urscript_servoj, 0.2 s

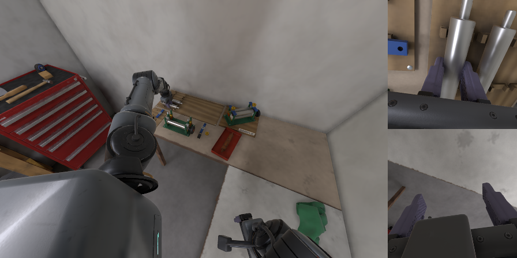R joints 135 0 -119 122 -43 24 -149, 319 23 243, 0 0 -100, 0 -100 0, 94. L joints 61 90 -145 40 2 39 58, 89 915 25, 11 17 -98, 53 82 21, 29. Torso joints 644. Base. Head 82 52. Camera 171 74 754, 9 61 -79, 99 -14 0
servoj([2.3484, -0.0057, -2.0759, 2.1233, -0.7526, 0.4274, -2.6073]) # right
rq_move(0) # right
servoj([1.0564, 1.5680, -2.5361, 0.7047, 0.0305, 0.6885, 1.0115]) # left
rq_move(175) # left
set_torso([0.644])
set_base([0.000, 0.000, 0.0000])
set_head([1.4257, 0.9115])

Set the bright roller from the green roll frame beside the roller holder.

servoj([2.3479, -0.0069, -2.0752, 2.1217, -0.7523, 0.4274, -2.6069]) # right
servoj([1.0725, 1.5748, -2.5284, 0.7049, 0.0017, 0.6913, 0.9842]) # left
rq_move(254) # left
set_base([0.000, 0.000, -0.0003])
set_head([1.4235, 0.9116])
